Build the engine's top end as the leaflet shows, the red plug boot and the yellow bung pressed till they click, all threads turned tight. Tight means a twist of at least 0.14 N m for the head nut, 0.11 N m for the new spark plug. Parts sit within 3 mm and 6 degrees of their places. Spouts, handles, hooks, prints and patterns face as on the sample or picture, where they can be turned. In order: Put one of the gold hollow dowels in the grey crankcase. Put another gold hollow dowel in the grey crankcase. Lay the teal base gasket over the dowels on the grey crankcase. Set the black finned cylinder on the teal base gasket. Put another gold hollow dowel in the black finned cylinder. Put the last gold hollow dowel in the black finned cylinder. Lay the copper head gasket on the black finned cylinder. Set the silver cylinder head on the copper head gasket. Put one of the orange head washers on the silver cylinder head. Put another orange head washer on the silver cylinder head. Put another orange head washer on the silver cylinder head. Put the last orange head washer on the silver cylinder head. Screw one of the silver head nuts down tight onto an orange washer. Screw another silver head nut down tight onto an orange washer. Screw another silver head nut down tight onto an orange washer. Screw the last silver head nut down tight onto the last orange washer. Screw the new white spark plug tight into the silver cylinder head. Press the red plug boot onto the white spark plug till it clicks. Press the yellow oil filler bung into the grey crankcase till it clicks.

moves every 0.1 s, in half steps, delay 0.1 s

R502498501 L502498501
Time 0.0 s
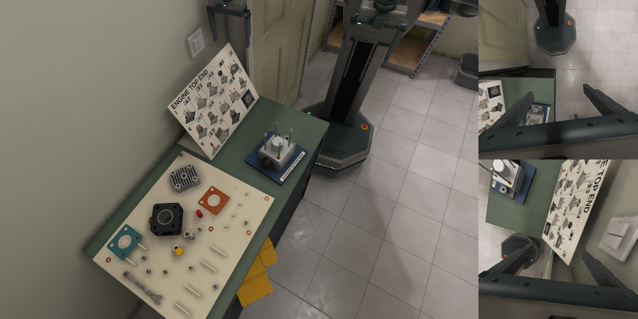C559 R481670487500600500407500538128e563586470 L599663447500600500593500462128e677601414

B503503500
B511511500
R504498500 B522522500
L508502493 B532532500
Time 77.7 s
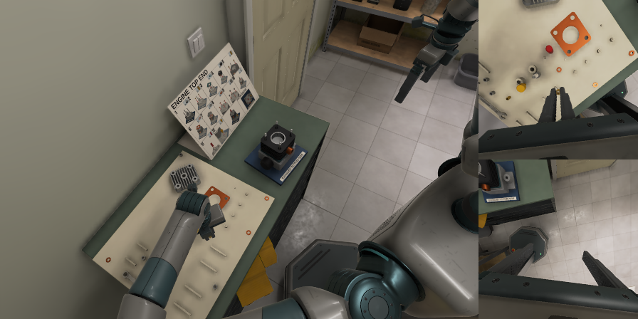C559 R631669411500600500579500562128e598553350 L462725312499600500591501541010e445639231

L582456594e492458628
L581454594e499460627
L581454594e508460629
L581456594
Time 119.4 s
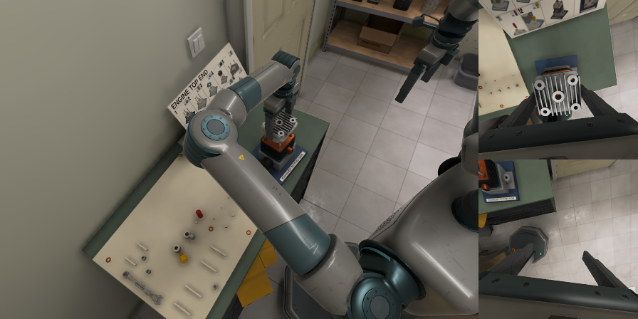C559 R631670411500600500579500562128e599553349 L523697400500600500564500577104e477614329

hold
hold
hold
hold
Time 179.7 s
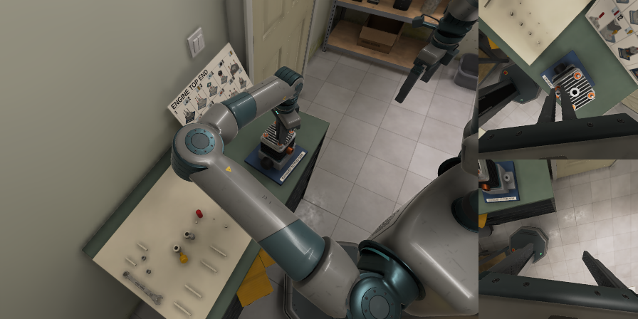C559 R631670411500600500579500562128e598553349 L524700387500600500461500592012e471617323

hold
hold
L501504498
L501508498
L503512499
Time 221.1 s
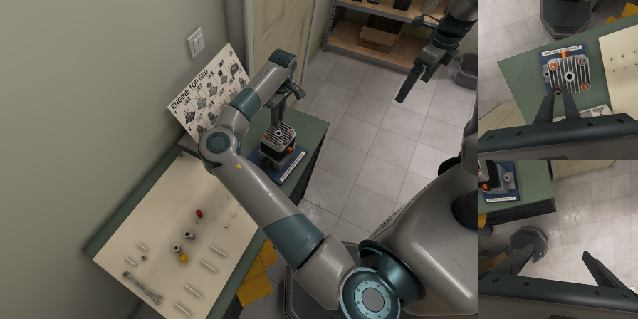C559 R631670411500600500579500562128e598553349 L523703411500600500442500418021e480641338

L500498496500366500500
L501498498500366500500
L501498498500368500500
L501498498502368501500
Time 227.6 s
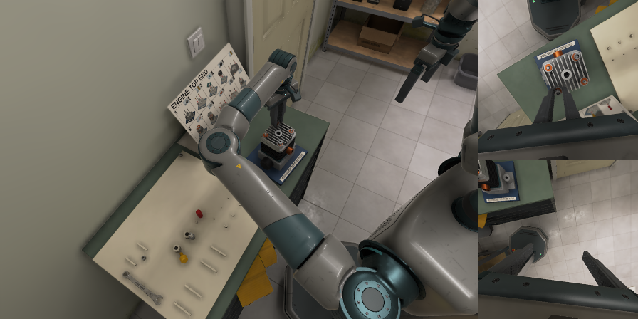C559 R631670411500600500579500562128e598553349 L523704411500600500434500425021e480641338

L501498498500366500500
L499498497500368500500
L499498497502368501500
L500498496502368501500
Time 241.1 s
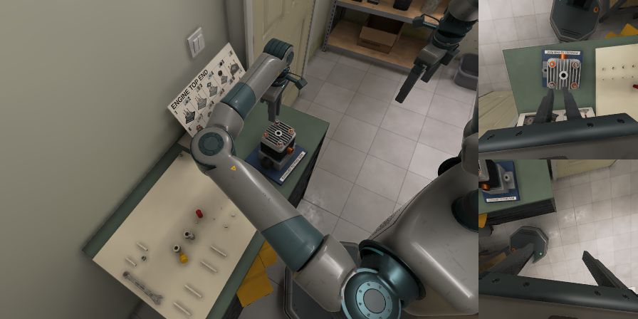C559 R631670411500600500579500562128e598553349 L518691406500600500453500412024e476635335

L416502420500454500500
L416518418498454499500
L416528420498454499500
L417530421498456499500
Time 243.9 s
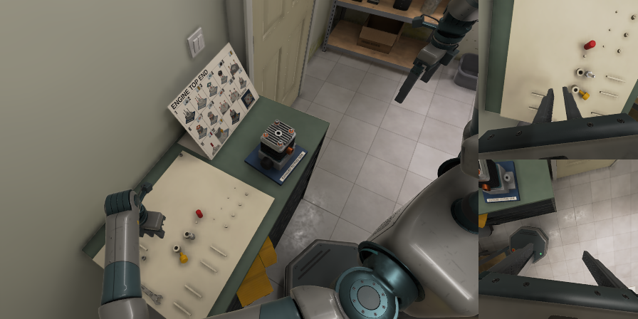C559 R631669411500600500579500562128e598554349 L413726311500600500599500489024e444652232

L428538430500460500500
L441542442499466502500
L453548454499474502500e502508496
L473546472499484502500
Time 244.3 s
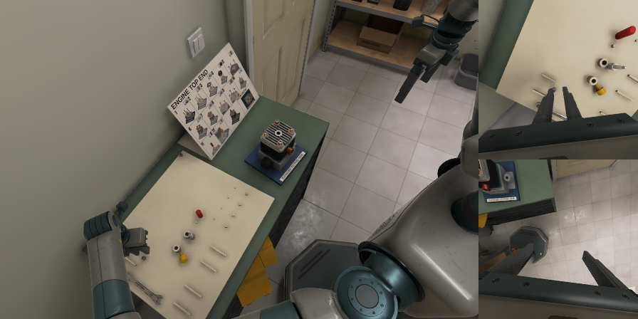C559 R631669411500600500579500562128e598554350 L401733299501600500599499513024e445654227

L488540488
L499526497
hold
hold
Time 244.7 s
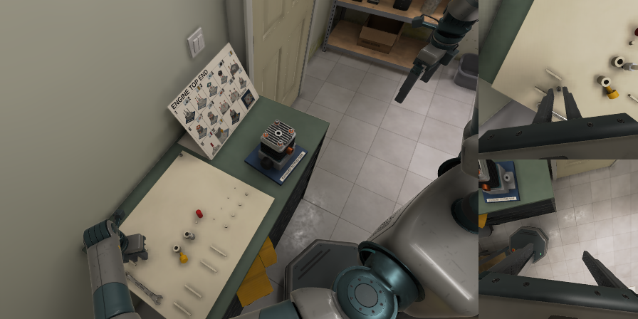C559 R631669411500600500579500562128e598553350 L398740297501600500598499518024e445655228

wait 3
L504496500
L505496502
hold
hold
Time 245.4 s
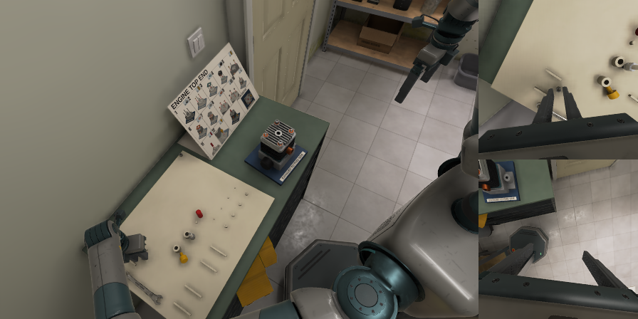C559 R631669411500600500579500562128e598553350 L398740297500600500598500518024e445656228

hold
hold
L504510500500498500500
L505522498
L503528497
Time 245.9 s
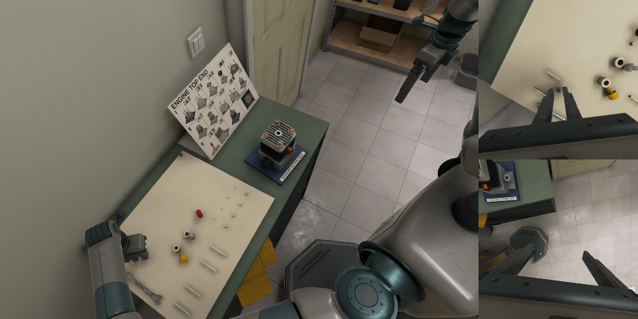C559 R631669411500600500579500562128e598553350 L399741297500600500598500518024e445656228

L503524499
hold
hold
L503498499
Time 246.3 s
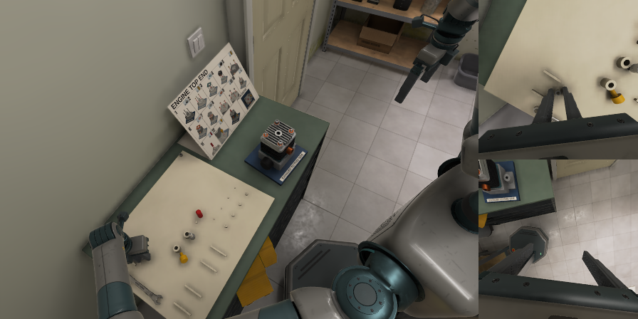C559 R631669411500600500579500562128e598553350 L399746297501600500598499519024e445657229

hold
hold
L503498499502500501476
hold
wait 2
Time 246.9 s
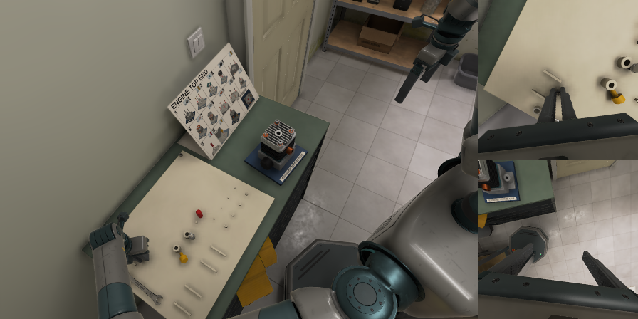C559 R631669411500600500579500562128e598553350 L399746297500600500598500519012e445657228

L502488501
L504474502
L517454512499494502500
L539436526499486502500
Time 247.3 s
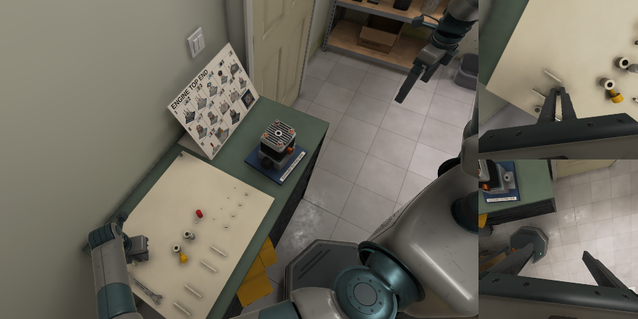C559 R631669411500600500579500562128e598553350 L399744297500600500598500519012e445657228

L564426547500476500500
L584426562500470500500
L595434572499466497500
L600442574499464497500e489484539
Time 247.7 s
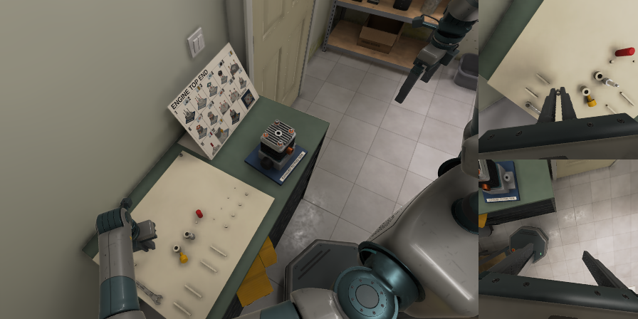C559 R631669411500600500579500562128e598553350 L410732305499600500594501533012e445654227

L602444575501462498500e488484545
L602446575500462500500e488484550
L604446576500462500500e487484558
L604448576501462498500e488484565
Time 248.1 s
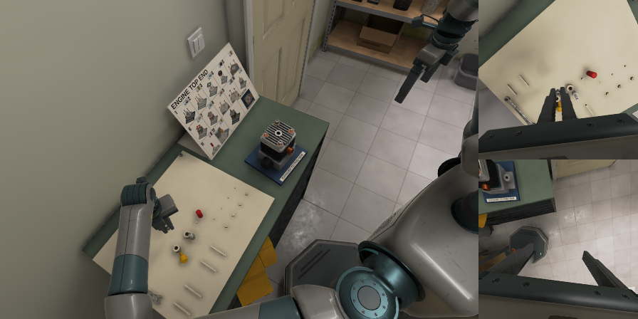C559 R631669411500600500579500562128e598553350 L429721320499600500583501556012e443650236

L604450576501462498500e490482570
L603450578501462498500
L606452577500462500500
L606454577500462500500
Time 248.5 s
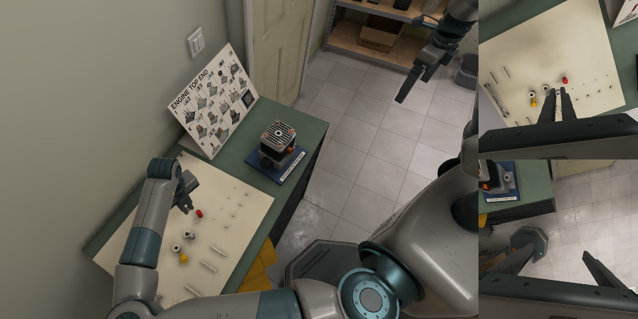C559 R631669411500600500579500562128e598554349 L445714332500600500570500571012e442648245

L606456577500460500500
L605458578501460498500
L607460579501460498500e508474604
L607464579501460498500
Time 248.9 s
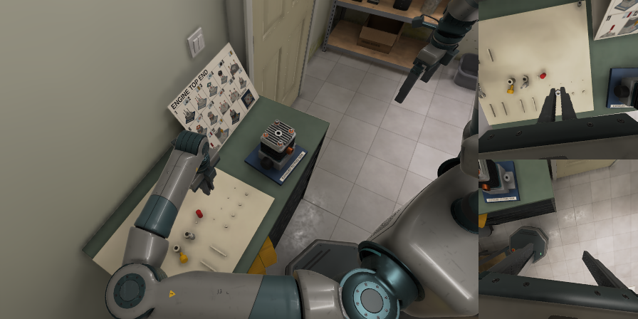C559 R631669411500600500579500562128e598554349 L463706346500600500551500586012e441645261

L609468580500460500500
L609470580500460500500
L609472580500460500500
L609474580501460498500
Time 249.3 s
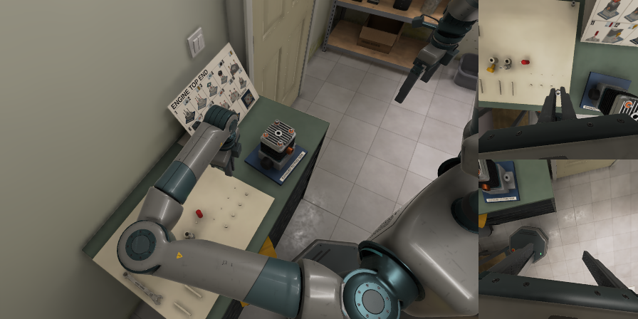C559 R631669411500600500579500562128e598553349 L481701360499600500529500596012e444640281

L609476580501460498500e544474612
L610478581501460498500
L610480581500460500500
L610482581502460501500
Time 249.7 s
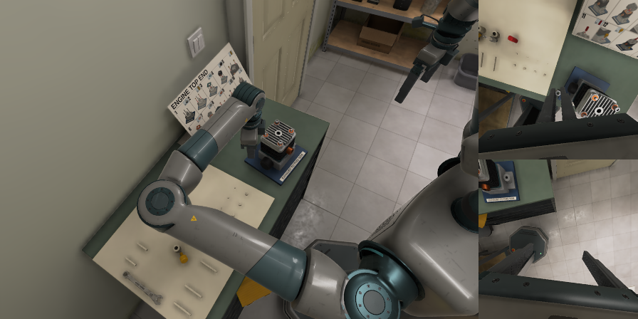C559 R631669411500600500579500562128e598554349 L502697376500600499502501600012e455635306

L609482580502460501500
L608482577502460501500
L602486575500462500500
L598492571501464498500
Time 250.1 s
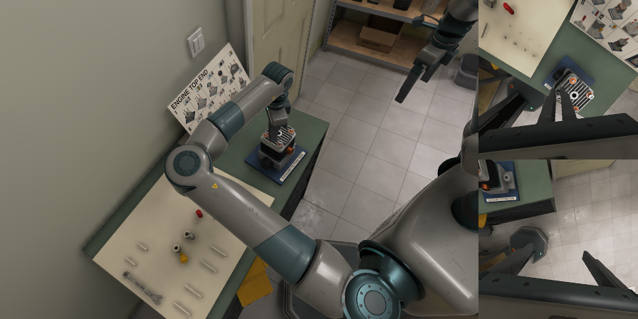C559 R631670411500600500579500562128e598554349 L519694388500600499481501598012e464632320

L586500563503468499500
L573510553503472499500
L550520536502480501500
L527530519
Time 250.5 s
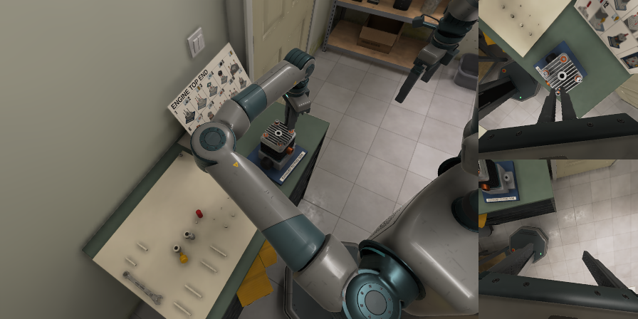C559 R631670411500600500579500562128e598553349 L535696400500600499461501592012e479631336

L509528504
L501518498
hold
hold
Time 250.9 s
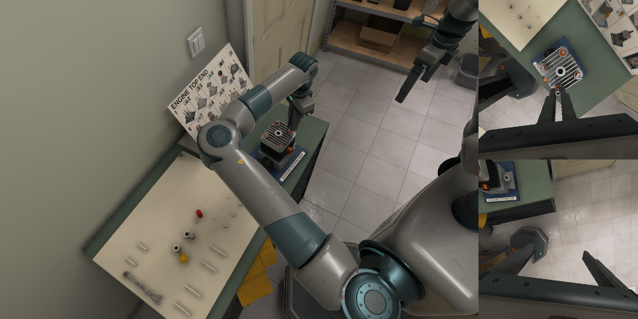C559 R631670411500600500579500562128e598553349 L536700401500600500460500591012e480633337

hold
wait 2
L500498496
L498500495
hold
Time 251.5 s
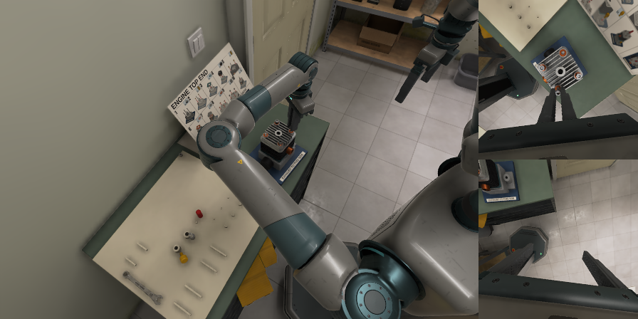C559 R631670411500600500579500562128e598553349 L536700401500600500460500591012e480633337

hold
hold
L501502498
L501506498
L501510498
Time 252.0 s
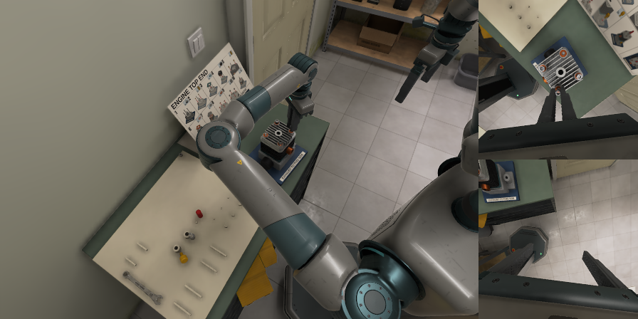C559 R631670411500600500579500562128e598553349 L535700401500600500460500591012e480634337

L499512497
L499512497
L499510497
L502506496
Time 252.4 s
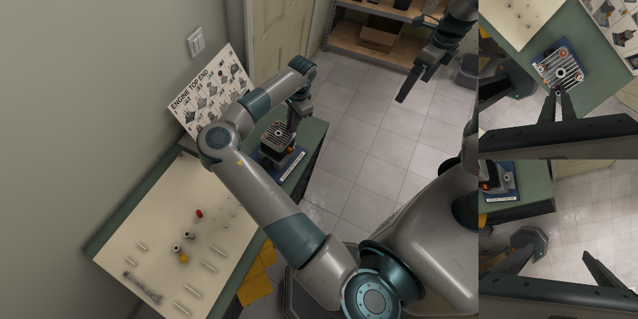C559 R631670411500600500579500562128e598553349 L535702401500600500460500592012e479635337

hold
hold
hold
hold
L499498497500516500500
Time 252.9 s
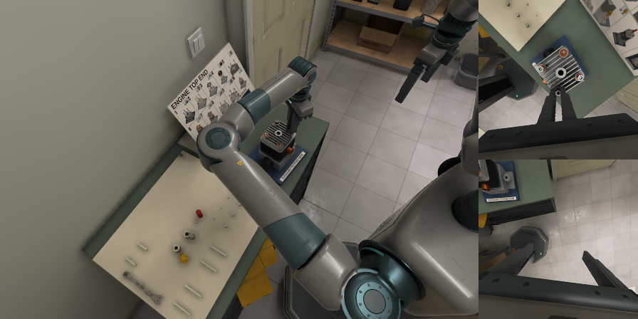C559 R631670411500600500579500562128e598553349 L535703401500600500460500592012e479635337

L499498497500536500500
L499498497500574500500
L499498497500604500500
L499498497500626500500
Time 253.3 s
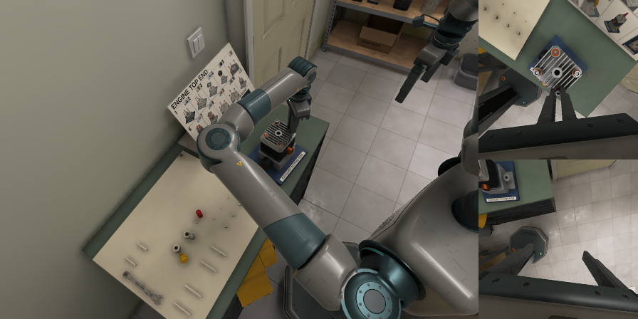C559 R631670411500600500579500562128e598553349 L535703401500600500495500600012e479636337

L500498496500632500500
L500498496500634500500
L500498496500636500500
L500498496500636500500
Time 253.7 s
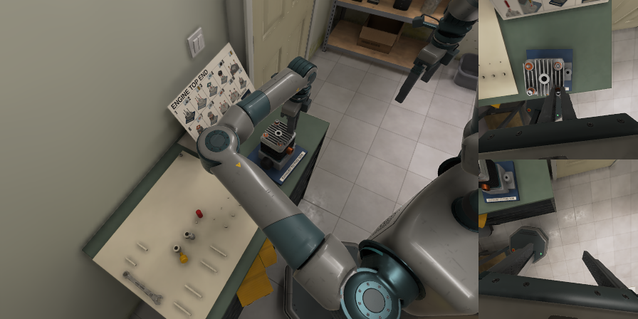C559 R631670411500600500579500562128e598553349 L535703401500600500569500572012e479639337

L500498496500636500500
L500498496500634500500
L500498496500634500500
L500498496500634500500
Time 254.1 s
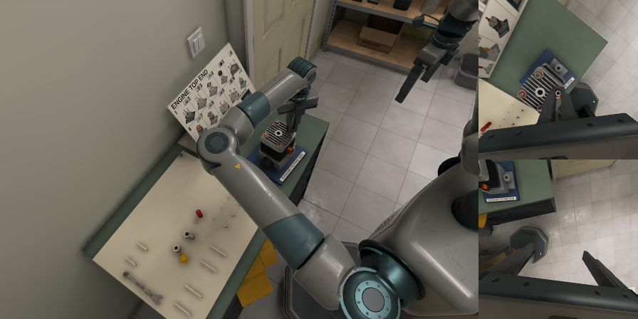C559 R631670411500600500579500562128e598553349 L535703401500600500600500509012e479640338

L500498496500636500500
L500498496500636500500
L500498496500636500500
L500498496500634500500
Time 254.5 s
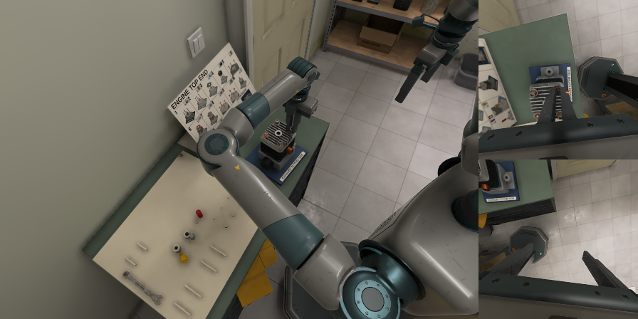C559 R631670411500600500579500562128e598553349 L535703401500600500575500433012e479642338

L500498496500634500500
L499498497500634500500
L499498497500636500500
L499498497500636500500
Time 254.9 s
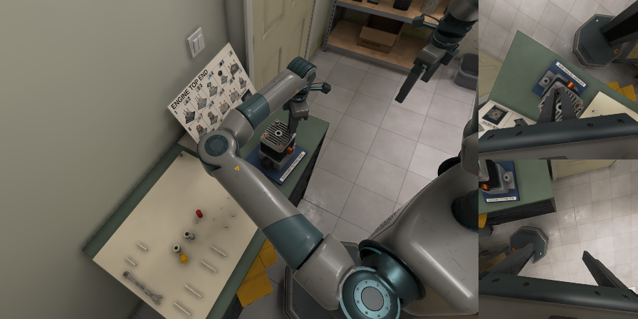C559 R631670411500600500579500562128e598553349 L535703401500600500503500400012e479643338

L499498497500636500500
L499498497500634500500
L499498497500634500500
L499498497500634500500
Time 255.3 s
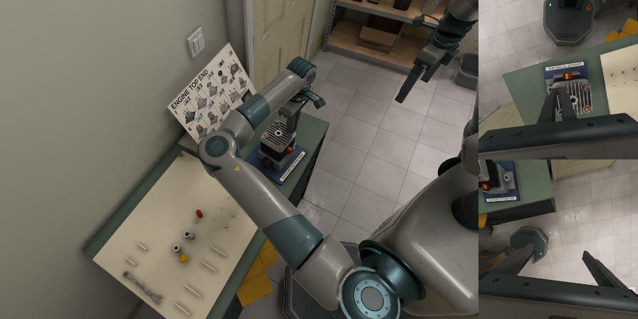C559 R631670411500600500579500562128e598553349 L535703401500600500429500430012e479644338

L499498497500636500500
L499498497500636500500
L499498497500632500500
L499498497500618500500
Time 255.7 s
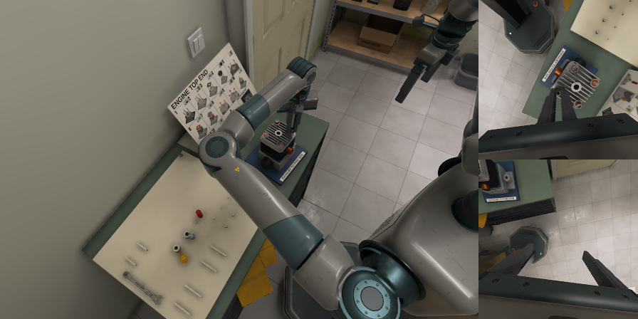C559 R631670411500600500579500562128e598553349 L535703401500600500400500504012e479645338

L499498497500600500500
L499498497500564500500
hold
hold
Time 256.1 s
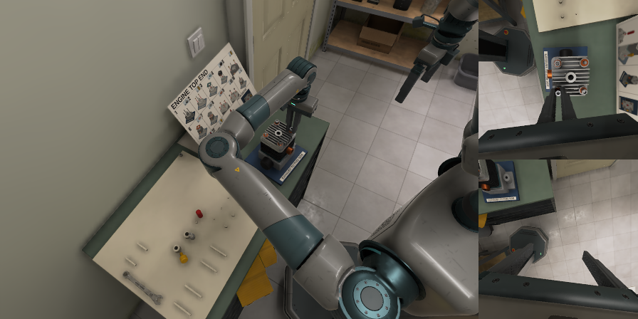C559 R631670411500600500579500562128e598553349 L535703401500600500417500556012e479646338

hold
hold
L499498497500484500510
L499498497500464500509
L499498497500428500500
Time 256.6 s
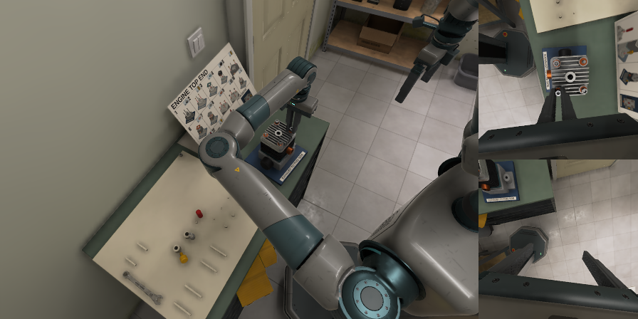C559 R631670411500600500579500562128e598553349 L535703401500600500415500553022e479646338

L502498496502396501500
L502498496502376501500
L502498496500368500500
L501498498501368498500
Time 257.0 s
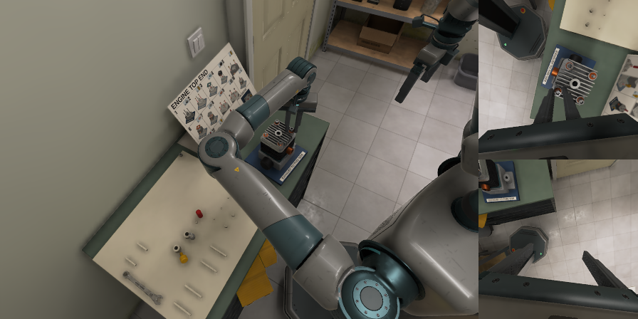C559 R631670411500600500579500562128e598553349 L535703401500600500400500505021e479645338

L501498498500368500500e502490501
L501498498500368500500
L502498496500366500500
L500498496500366500500
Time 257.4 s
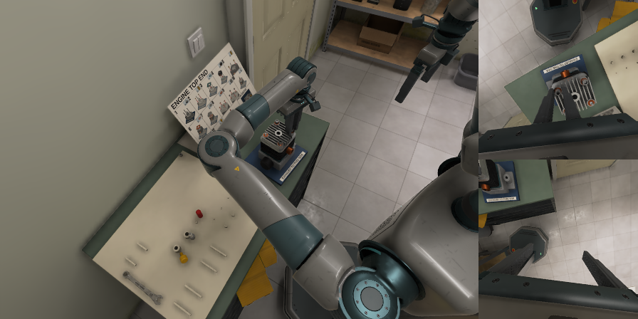C559 R631670411500600500579500562128e598553349 L535703401500600500427500432021e479644338

L499498497500368500500
L499498497500368500500
L501498498500368500500
L501498498502366501500
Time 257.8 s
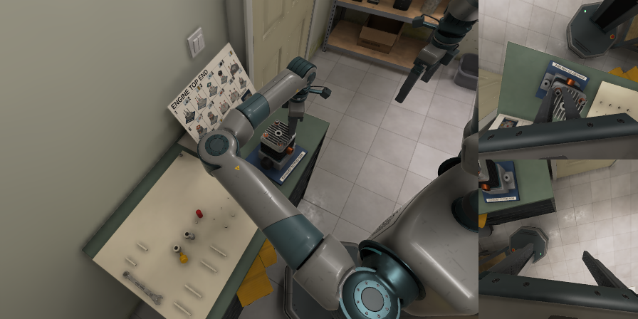C559 R631670411500600500579500562128e598553349 L535704401500600499499499400021e479643338

L501496498502368501500
L502498496502368501500
L502498496500368500500
L502500496500366500500
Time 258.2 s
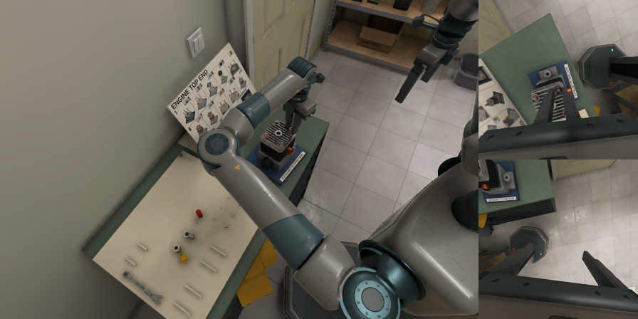C559 R631670411500600500579500562128e598553349 L535703401500600500571500430021e479642338

L501498498500366500500
L499498497500368500500
L499498497500368500500
L499498497502368501500
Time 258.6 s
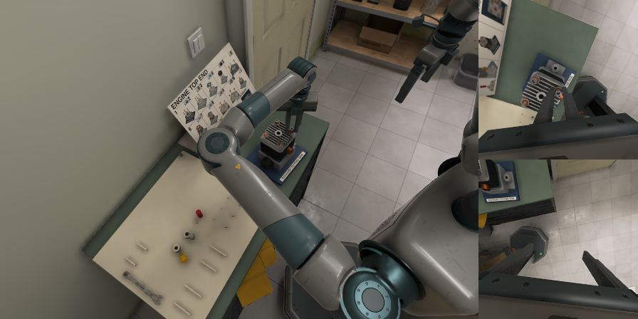C559 R631670411500600500579500562128e598553349 L535703401500600500600500503021e479641338

L501498498502366501500
L501498498502368501500
L501498498500370500500
L501498498500384500500
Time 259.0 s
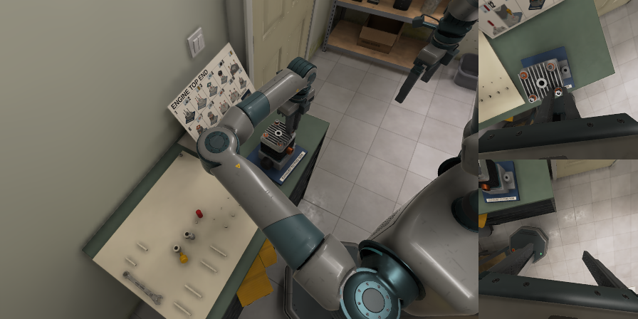C559 R631670411500600500579500562128e598553349 L535703401500600500567500574021e479639337

L502498496500402500500e504488502
L502498496500438500500
L502498496500470500500
hold
